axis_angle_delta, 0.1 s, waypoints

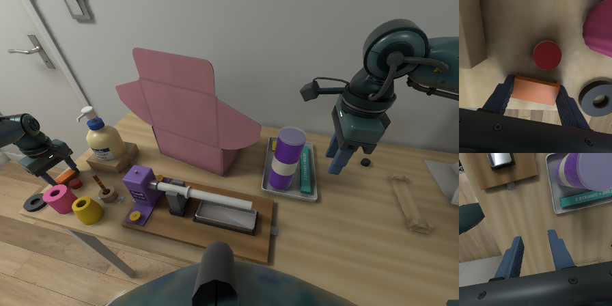R 378 -231 239, -1 0 -100, 96 -29 -1, 37. L 549 521 16, 0 1 -100, -89 45 0, 59. Base. Head -3 44. Camera 111 -4 531, 71 -3 -70, -5 -100 0

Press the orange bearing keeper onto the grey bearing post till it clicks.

right position: -0.1 0.0 0.0
left position: 0.0 0.0 0.0; gripper: 4.8
base: 0.0 0.0 0.0
head: 0.8 0.0
